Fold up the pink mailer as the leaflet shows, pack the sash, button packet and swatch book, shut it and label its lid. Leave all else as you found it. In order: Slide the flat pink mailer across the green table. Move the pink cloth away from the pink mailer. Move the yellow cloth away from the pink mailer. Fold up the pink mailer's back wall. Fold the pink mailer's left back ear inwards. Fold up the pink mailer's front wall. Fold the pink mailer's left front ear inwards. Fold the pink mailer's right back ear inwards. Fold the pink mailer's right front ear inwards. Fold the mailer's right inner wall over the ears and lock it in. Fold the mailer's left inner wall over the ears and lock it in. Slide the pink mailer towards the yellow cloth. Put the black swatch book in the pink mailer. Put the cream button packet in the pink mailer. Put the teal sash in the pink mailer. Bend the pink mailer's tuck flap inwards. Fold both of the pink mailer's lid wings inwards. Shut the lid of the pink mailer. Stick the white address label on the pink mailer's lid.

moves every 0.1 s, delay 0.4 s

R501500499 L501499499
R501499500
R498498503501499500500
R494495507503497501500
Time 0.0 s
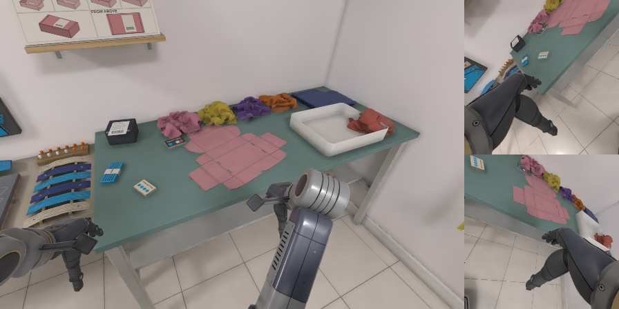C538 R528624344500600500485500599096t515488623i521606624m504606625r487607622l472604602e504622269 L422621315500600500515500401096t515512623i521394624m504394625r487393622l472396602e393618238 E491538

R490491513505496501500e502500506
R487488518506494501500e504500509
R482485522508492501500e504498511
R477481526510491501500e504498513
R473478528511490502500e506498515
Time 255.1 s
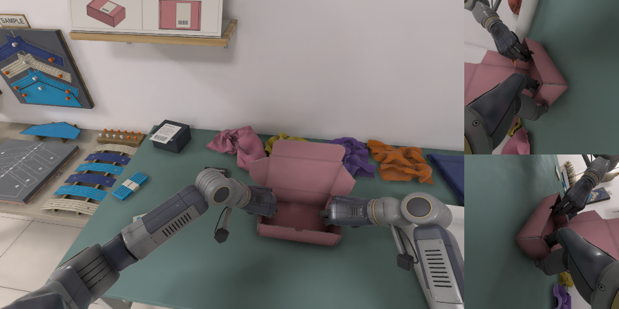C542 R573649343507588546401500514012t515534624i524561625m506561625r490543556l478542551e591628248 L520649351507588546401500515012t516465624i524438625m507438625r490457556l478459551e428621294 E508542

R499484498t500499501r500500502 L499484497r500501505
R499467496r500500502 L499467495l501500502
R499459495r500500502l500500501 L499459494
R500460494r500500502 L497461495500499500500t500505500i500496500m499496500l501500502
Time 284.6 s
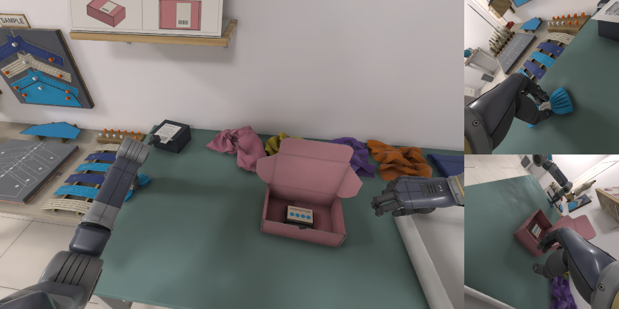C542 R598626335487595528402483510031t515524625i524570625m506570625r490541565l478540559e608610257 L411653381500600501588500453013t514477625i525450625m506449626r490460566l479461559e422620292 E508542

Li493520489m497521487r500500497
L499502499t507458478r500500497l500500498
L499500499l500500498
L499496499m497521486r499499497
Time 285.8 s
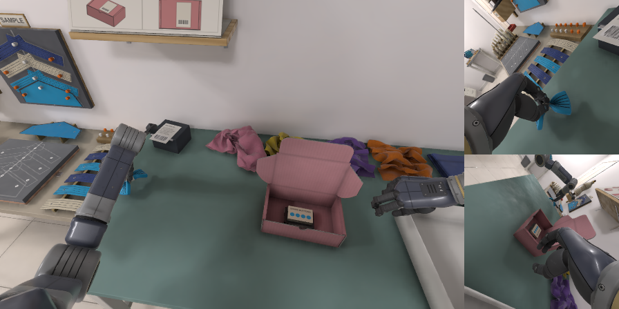C542 R598626335487595528402484510031t515524625i524570625m506570625r490541565l478540559e608610257 L411640381500600501588500453000t515466624i524453624m506452626r490459557l479460552e420616295 E508542

L550496484500514500500
L550496484500514500500
L549497484500513500500e511502503
L549496485500513500500
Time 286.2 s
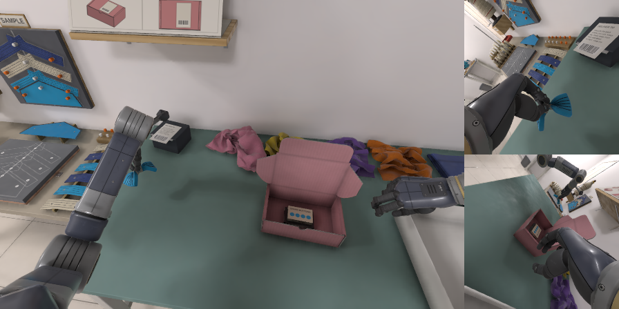C542 R598626335487595528402484510031t515524625i524570625m506570625r490541565l478540559e608610257 L426627377500600500581500441000t515466624i524454624m506452626r490458556l478459551e422615297 E508542

L549496485500514499500
L550496484499514499500t507457476
L550496484499514500500
L549496484500514500500e516496508
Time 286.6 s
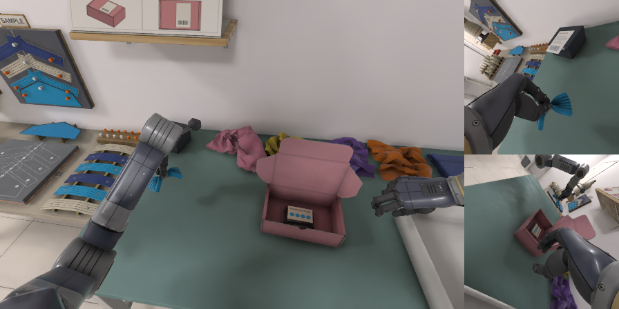C542 R598626335487595528402483510031t515524625i524570625m506570625r490541565l478540559e608610257 L448625370499600501567501426000t515466624i524454624m506452626r490457556l478458550e427617297 E508542

L549496484500514500500e516495509
L549496485500514499500e520495509
L549497486500513499500e522495509
L550498487500513500500e523493509
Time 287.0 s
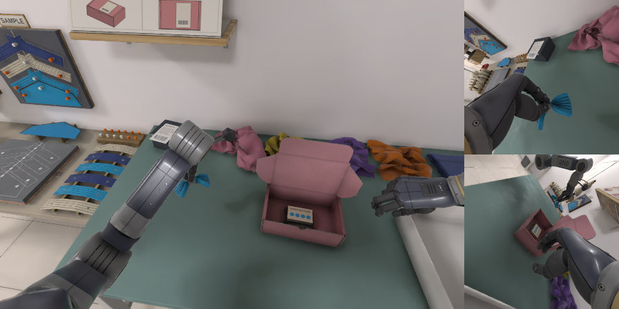C542 R598626335487595528402483510031t515524625i524570625m506570625r490541565l478540559e608610257 L471624364499600500549500413000t514465624i524454624m506452626r490457556l478458550e434618300 E508542

L550499489500514500500e524492509
L550499491500514499500e524491508
L551500492500514499500
L551500493500514499500
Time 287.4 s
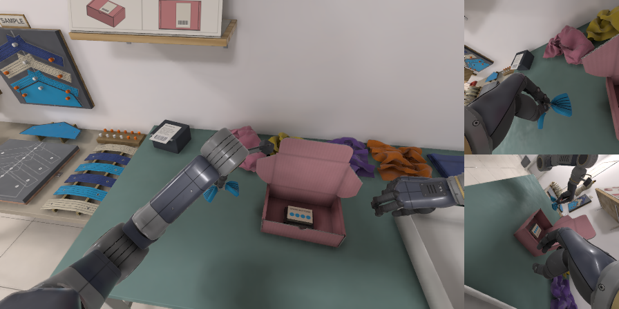C542 R598626335487595528402483510031t515524625i524570625m506570625r490541565l478540559e608610257 L493622357500600500530501405000t514465624i524454624m506452626r490457556l478458550e443615304 E508542

L550501494500514499500
L550500494500513500500
L550501494500513500500e527485504
L546507494501513499500e523489501
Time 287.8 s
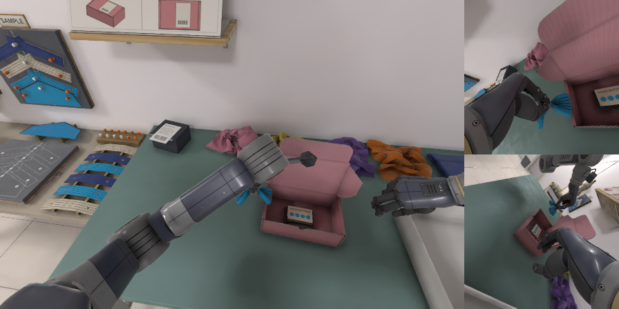C542 R598626335487595528402483510031t515524625i524570625m506570625r490541565l478540559e608610257 L516622353499600500509500400000t514465624i524454624m506451626r490457556l478458550e454611307 E508542

L538513495501511499500e519494497
L522510496500506499500
L506503498500502499500
hold
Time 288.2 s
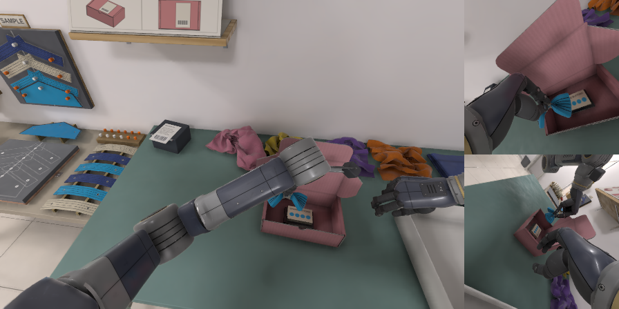C542 R598626335487595528402483510031t515524625i524570625m506570625r490541565l478540559e608610257 L539623351499600500488500401000t514464624i524454624m506451626r490457556l478458550e467605309 E508542

hold
hold
hold
L497499500
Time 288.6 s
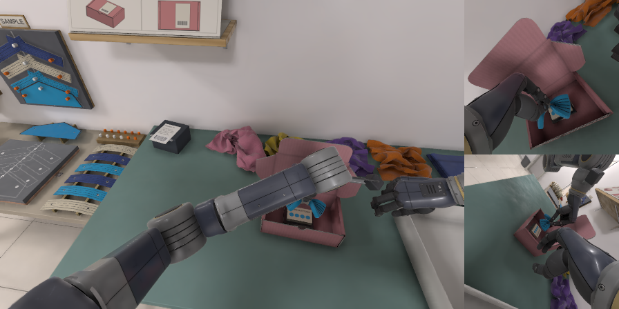C542 R598626335487595528402483510031t515524625i524570625m506570625r490541565l478540559e607610257 L550627350499600500478500402000t514464624i524454624m506451626r490457556l478458550e472604308 E508542

hold
hold
hold
hold
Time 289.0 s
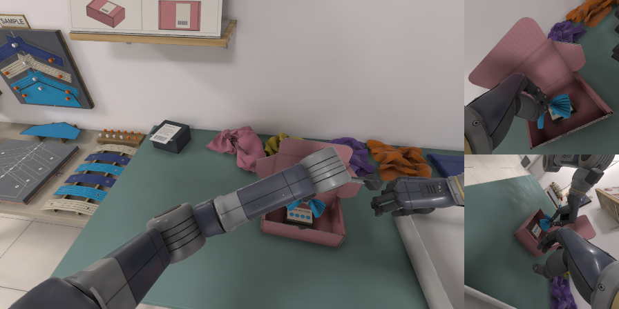C542 R598626335487595528402483510031t515524625i524570625m506570625r490541565l478540559e607610257 L550627350500600500478500402000t514464624i524454624m506451626r490457556l478458550e472604308 E508542

L499509499
L499519499
L498522499
L498521499
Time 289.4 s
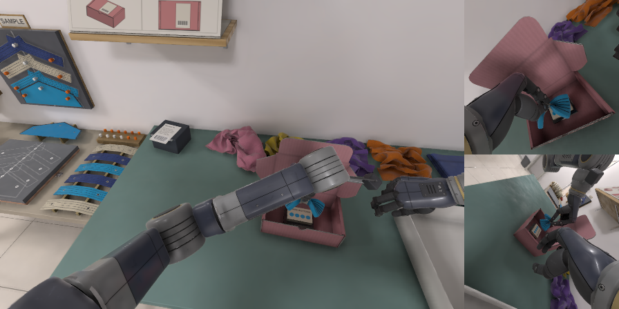C542 R598626335487595528402483510031t515524625i524570625m506570625r490541565l478540559e608610257 L550627350500600500478500402000t514464624i524454624m506451626r490457556l478458550e471604308 E508542

L499522499
L499521499
L499517499
L499512499t507459478i492519490
